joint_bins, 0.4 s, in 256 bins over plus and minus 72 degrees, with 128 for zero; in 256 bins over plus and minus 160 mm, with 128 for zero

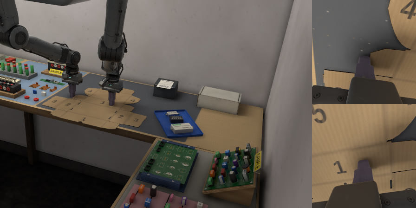R joints 9 -9 -22 55 12 -67 11, 416 -56 15, 0 0 -100, 1 -100 0, 0. L joints 4 0 -13 65 -2 -69 16, 412 170 12, 0 1 -100, 1 -100 -1, 0. Torso joints 773. Base. Camera -976 -685 736, 87 25 -42, 31 -95 9

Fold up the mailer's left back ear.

128 128 128 128 128 128 128 0 126 128 127 134 128 123 128 0 128 128 128 128
